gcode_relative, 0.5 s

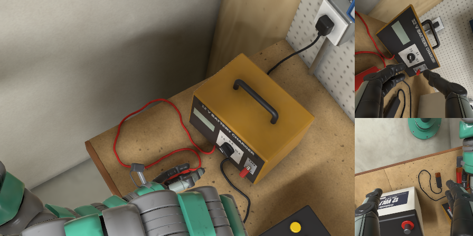R 460 -523 209, 0 0 -100, 52 85 0, 126, tips 0 -75 146, 12 74 147, -12 74 147. L 616 -378 113, 94 -28 -21, 2 -56 83, 36, tips 0 27 145, 12 -25 147, -12 -25 147. Camera 216 -566 1290, 37 23 -90, 61 -79 5

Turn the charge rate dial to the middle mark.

T2 G91 G1 X9.4 Y-4.5 Z-6.5 A-2.0 B-1.3 C5.8 S35.9
